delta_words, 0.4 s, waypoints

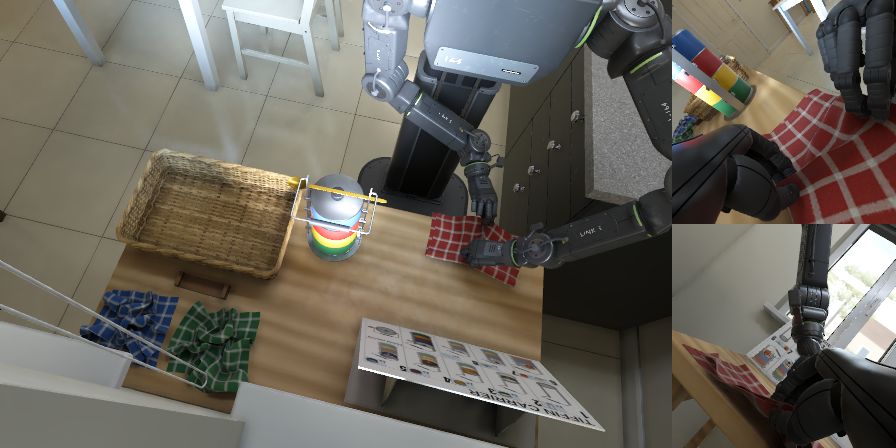R 429 1039 497, 5 74 -68, 5 -68 -73, 0, tips 13 35 102, 19 48 104, 5 47 104, -9 36 47, -18 35 43. L 390 1046 397, -2 100 1, 94 3 -35, 1, tips 13 -35 103, 19 -48 104, 6 -49 104, -8 -36 47, -18 -35 43. Base. Camera 1069, 4 91 42, 100 -4 0

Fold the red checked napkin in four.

R left 9 up 40 near 5 tipnear 1 ccw 1 open 1t500503499i500498499m500499499r500500500l501500500 L left 5 up 30 near 6 ccw 2 tipright 1 close 1t500496498i500502499m499503499r500500500l500500500 B500500500
